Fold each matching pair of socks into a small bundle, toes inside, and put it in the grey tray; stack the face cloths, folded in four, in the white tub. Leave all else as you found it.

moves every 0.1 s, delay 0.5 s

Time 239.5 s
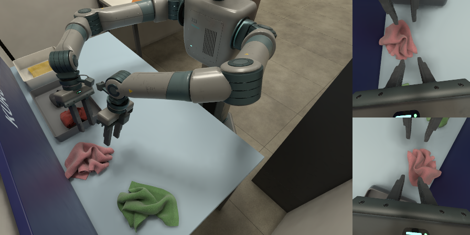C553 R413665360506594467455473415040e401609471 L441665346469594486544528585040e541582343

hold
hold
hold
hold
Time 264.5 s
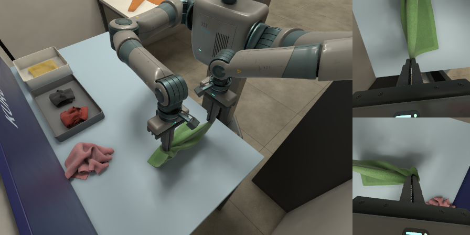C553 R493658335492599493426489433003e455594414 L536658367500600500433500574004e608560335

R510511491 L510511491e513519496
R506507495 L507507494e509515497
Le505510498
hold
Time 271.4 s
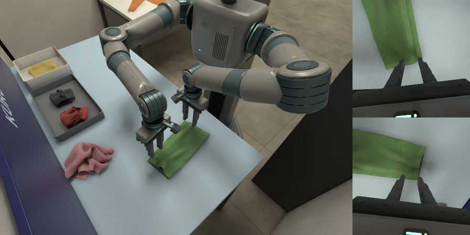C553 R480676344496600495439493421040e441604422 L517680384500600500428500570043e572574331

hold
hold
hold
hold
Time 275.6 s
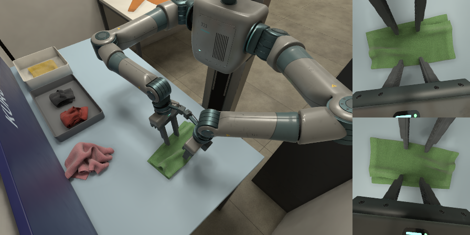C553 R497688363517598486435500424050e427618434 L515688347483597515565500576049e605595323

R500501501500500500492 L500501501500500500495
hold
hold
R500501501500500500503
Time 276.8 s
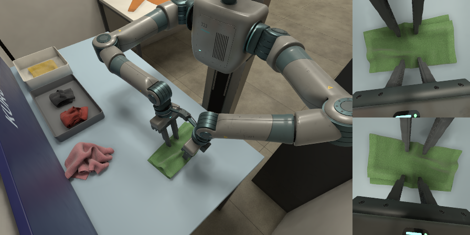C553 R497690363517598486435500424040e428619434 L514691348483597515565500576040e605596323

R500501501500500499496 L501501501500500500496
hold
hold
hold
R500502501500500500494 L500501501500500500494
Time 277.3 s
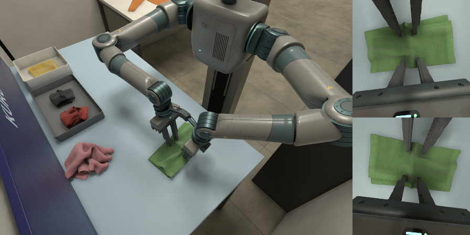C553 R497690363517598486435500424034e428619434 L514691348483597515565500576034e605596323

hold
R500502501500500500495 L500501501499500500495
hold
R500501501500500500493 L501501501500500499494
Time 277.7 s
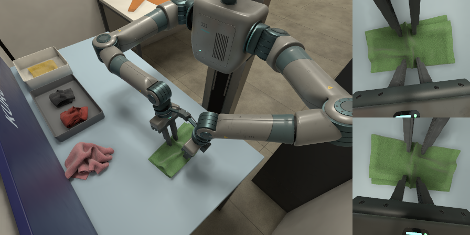C553 R497690363517597486435500424030e428619434 L514691348482597515565500576030e605597323

hold
R500502502500500500492 L501502501500500500494
hold
R500502502500501500493 L501502501500500500493
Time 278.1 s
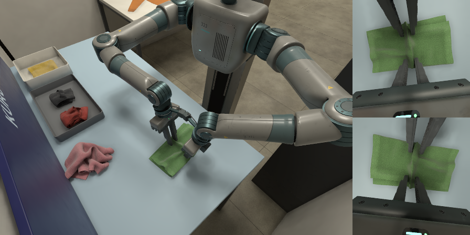C553 R497690363517597486435500424022e428619434 L514691348482597515565500576021e605596323

R500502501500501500493 L501501501500500500493
R500502501500500500494 L501501501500500499494
R500502501500500500494 L501501501500500499494
R500502501500500500495 L501502501500500499495
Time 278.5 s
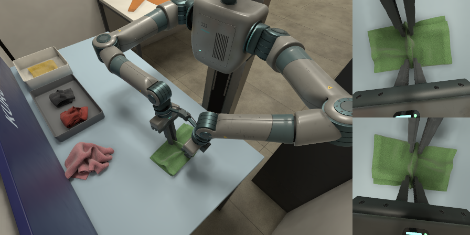C553 R497690363517597486435500424013e428619434 L514691348483597515565500576013e605596323

hold
hold
hold
hold
R500497502 L501496501
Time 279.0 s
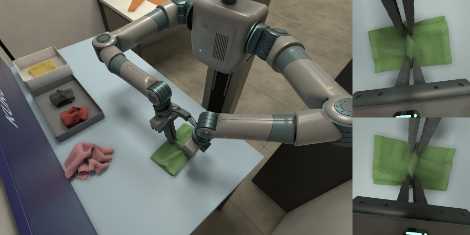C553 R497690363517597485435500424011e428619434 L514691348483597515565500576011e605597323

R500491502 L501490501
R500483502 L501482501
R499476502500500500495 L500475501
R499470502 L500470501
R499467502 L500467501
R499465502 L500466501e503483503
R499465502 L500464501e503482503
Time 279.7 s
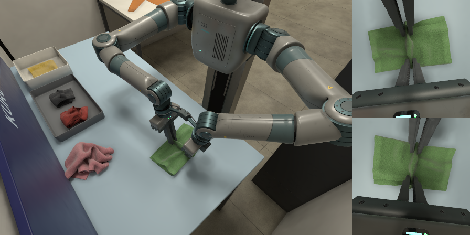C553 R497690363517597486435500424009e428618434 L514690348483597515565500576010e605596323

R499465502 L500464501e501480504
R499465502 L500465501e501482504
R499467502 L500467501e501484504
R498468502 L499469501e501487503
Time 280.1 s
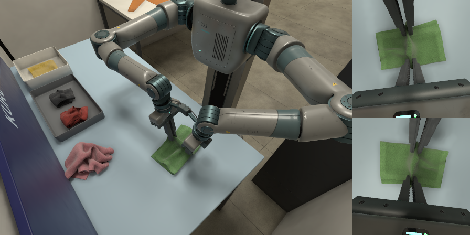C553 R497682363517597485435500424009e427614434 L514682348483597515565500576010e607593324

R496470502500499501500 L497470502499499500500
R492472503499499501500 L494472503
R486473504499498502500 L489473504498498501500
R481473505498497502500 L484473505497497501500
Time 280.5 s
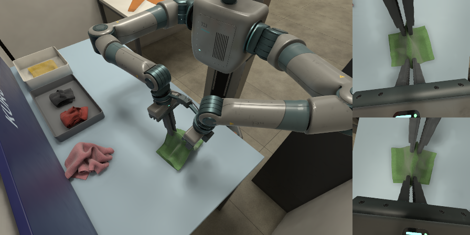C553 R497670363517597485435500424009e427606434 L514670348483597515565500576010e608586325

R475473506497496502500 L478473506497497502500
R471473506497496503500 L474473507496496502500
R467474507496495503500 L470474508496496503500
R465475507496495503500e485486522 L469475509496495503500e472481506
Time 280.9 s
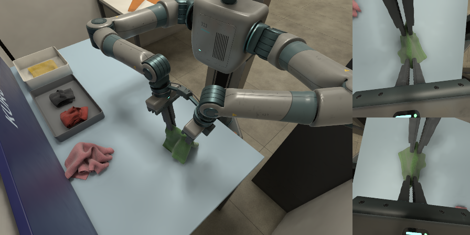C553 R496662363517597485435500424009e427602435 L513662348482597515565500576010e608583326

R464476507496495503500 L468476509495495503500e471479507
R464477507496495504500 L468477509495495503500e471479508
R466479507496495504500 L469479509495495503500
R469481506496496504500 L472482508496495503500
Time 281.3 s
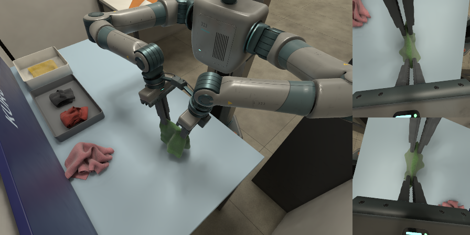C553 R489654364516597483438496422008e423597441 L506653350480597511562504578010e602577327

R474485505497496503500 L476484507497496503500
R479487504 L481487506497497502500
R486491503498498502500
L494495502
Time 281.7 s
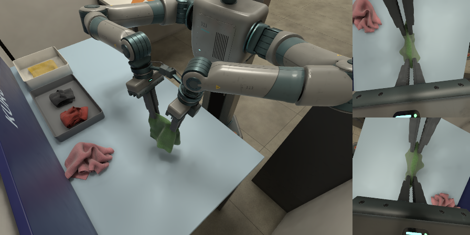C553 R478646366514597480442491419008e418593448 L497646352477597506558509581010e594570330

L498498501
hold
hold
hold
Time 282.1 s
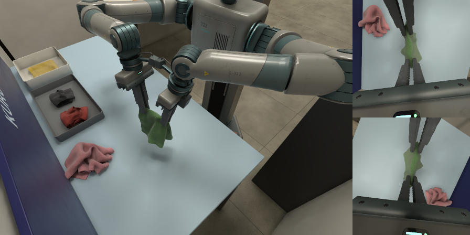C553 R470642367512597477446487417008e416592452 L489642354474597502554513583010e588567331

hold
hold
hold
hold
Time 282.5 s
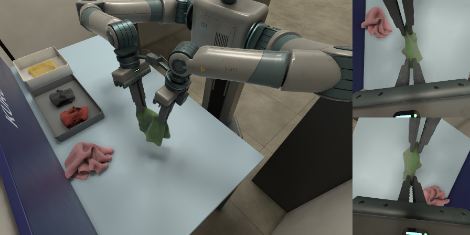C553 R469641367511596476446486417008e416592453 L488641354474596501554514583010e588567332

hold
hold
hold
hold
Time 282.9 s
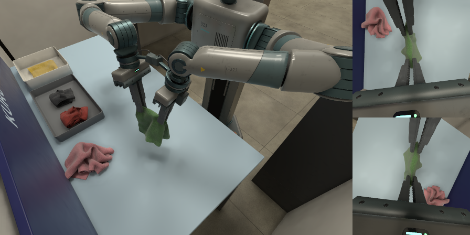C553 R469641367511596476446486417008e415591453 L488641354474596501554514583010e588567332

hold
hold
B500496498
B501487493
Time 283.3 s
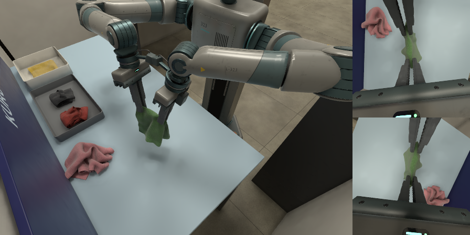C553 R469641367511596476446486417008e415591453 L488641354474596501554514583010e588567332

B502476486
B502466480
B502457474
B503448470
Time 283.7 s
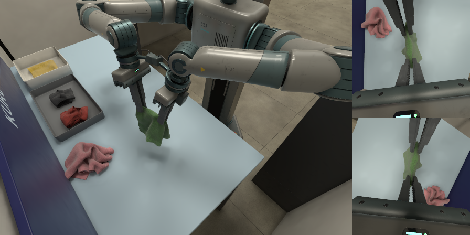C553 R469641367511596476446486417008e415591453 L488641354474596501554514583010e588567332

R500499502500500500500 B503441466
B503436462
B502432459
B502430458
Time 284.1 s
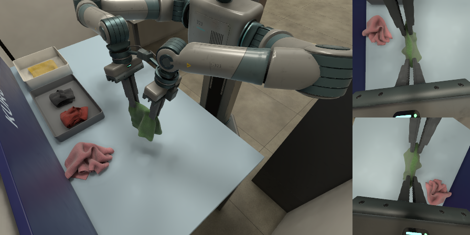C553 R459641375510597476443486419008e408591463 L477641362473596502557514581010e575567336

B502429458
B503431458
B503434460
B503439463
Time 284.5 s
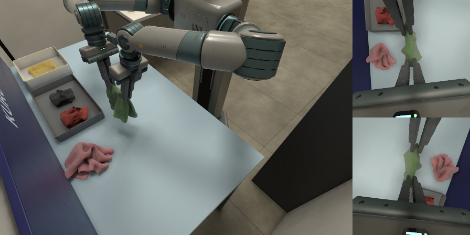C553 R430641401508597475436486424008e388592493 L447641386474596505564514575010e543567350

B502444467
B502452471
B502460476
B502470482
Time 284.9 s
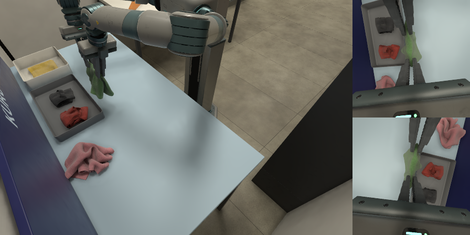C553 R398641437505596474427486433008e368592533 L414641420475596507573514567010e505567372

B501481489
B501492495
hold
hold
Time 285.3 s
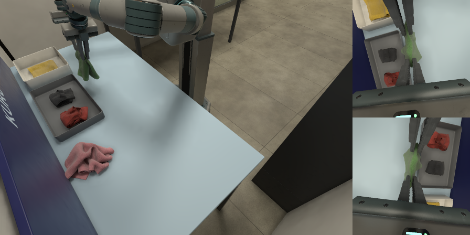C553 R374641471503596474421486441008e354592572 L388641453476597510580514559010e471567397

hold
L500499502500500500500
hold
hold
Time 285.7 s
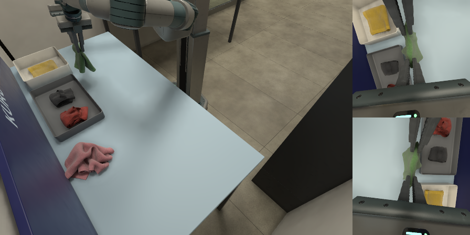C553 R369641481502596474419486443008e352592579 L381641462476597510581514556010e465567402

hold
hold
L501499501
hold
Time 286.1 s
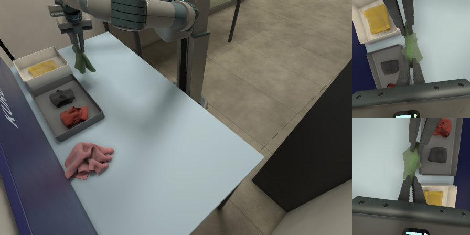C553 R369641480502597474419486443008e352592579 L382641461476596511581514556010e465567402

hold
hold
hold
hold
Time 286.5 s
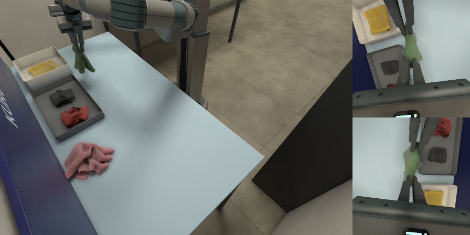C553 R369641480502597474419486443008e352592579 L382641461476596511581514557010e465567402

R493499503 L494499502
R485498505499499501500 L485498504499499501500
R475498507 L476498507
R468498509498499502500 L469498509498498502500
R462498510498499502500 L464497511
R459497511498499503500 L461497512498498503500
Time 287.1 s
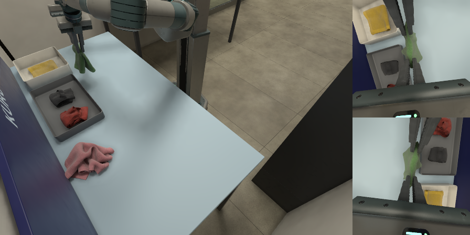C553 R369641480502597474419486443008e352592579 L382641461476596511581514557010e465567402

R455497512498498503500 L458496512498498503500e467498525
R454497512 L455497513498498503500
R452497512498498503500 L453497512498498503500
R451497511498498503500 L453497512498498503500
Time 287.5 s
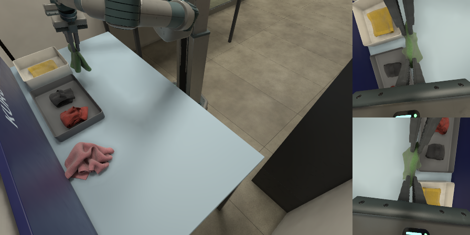C553 R360641482501596473420484442008e351593583 L373641463475596510580515558010e458567406

R451497509498498504500e499503505 L453497510497498504500
R453497508498498504500e500500504 L455497509497498504500
R455497506498499504500e500501501 L457497507497498504500
R458497505498499504500e500503499 L460498505498498503500
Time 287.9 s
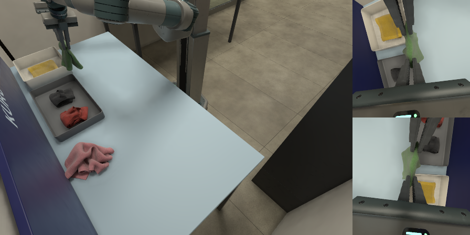C553 R346640485500596471422482441008e351595587 L359640467473596508579518559010e448567414

R460498502498499503500e500504494 L462498502498498503500
R462500500498498503500e500504491 L463500500498498503500
R462502497497498503500 L463501497497498504500
R462504496497498504500 L463503496497498504500
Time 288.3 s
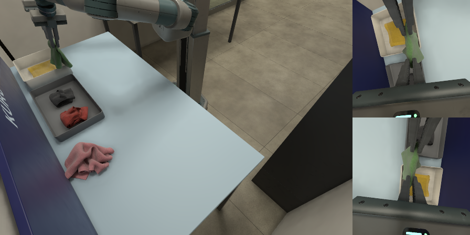C553 R331640488498595469424478439008e350595589 L345640470470595504577522560010e439568422

R462505495497498504500 L463505495497498504500
R462506494497498504500 L463506494497498504500e478514525
R463506493497498504500 L465507493497498504500
R465507493497499504500 L466507493497498504500
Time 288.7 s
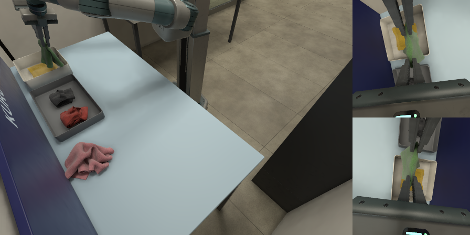C553 R319640488496594467425475438008e350596588 L333640470467595502575525561010e431570430

R468507493498499504500 L469506493497498504500
R471506494498499504500 L472506494497498503500
R476505495 L477505495498498503500
R481504496498499503500 L482503495
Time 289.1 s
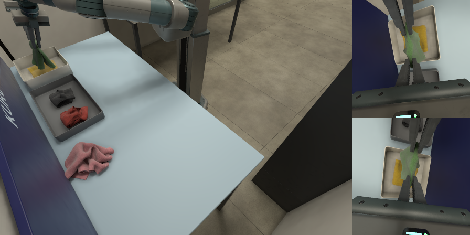C553 R307642486494593464427471438008e351598584 L321642469464593499573529562010e425574437

R488502497 L489502497499499502500
hold
hold
R501498500
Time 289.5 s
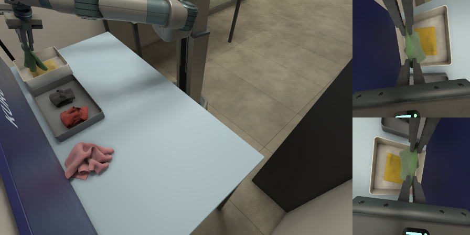C553 R298644484492592462429468437008e351599579 L313644467462592496571532562010e421577442

hold
hold
hold
hold
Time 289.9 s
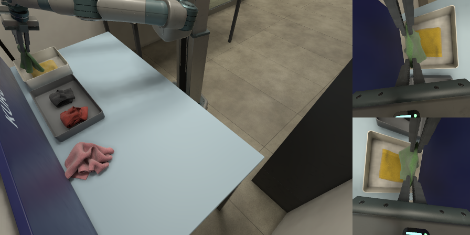C553 R293645483491592461430466437008e351600576 L309645466460592495570534563010e418580445

R502498499 L503499498
R503498499
hold
hold
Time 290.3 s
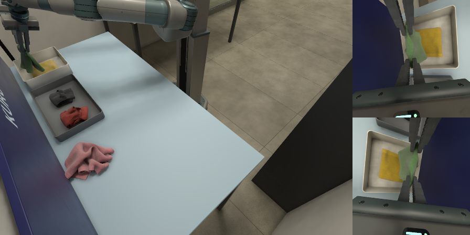C553 R293645483491591461430466437008e351600576 L309645466460592495570534563010e418580445

hold
hold
hold
hold
hold
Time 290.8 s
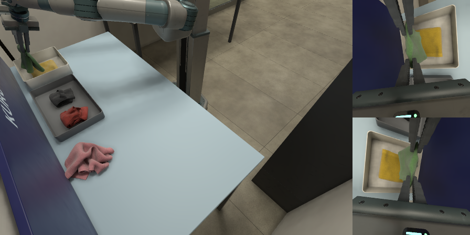C553 R294645483491591461430466437008e351600576 L309645466460592495570534563010e418580445

hold
hold
hold
hold
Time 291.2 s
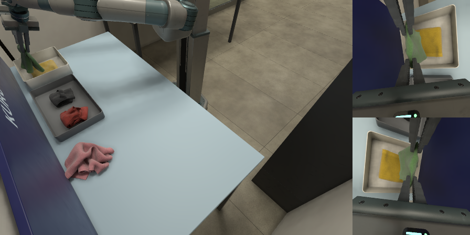C553 R294645483491591461430466437008e351600576 L309645466460592495570534563010e418580445

hold
hold
hold
hold
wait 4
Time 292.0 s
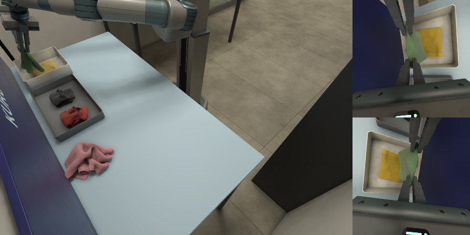C553 R294645483491591461430466437008e351600576 L309645466460592495570534563010e418580445

R499502499499500502500 L500502499499500501500
R496506498498501503500 L497506498498501502500
R493511497497501504500 L493511496496501504500
R491514496496501505500 L491514495496501505500
R490515495496501505500 L489515494495501506500
R490515495495501506500e498512504 L490515494495501506500
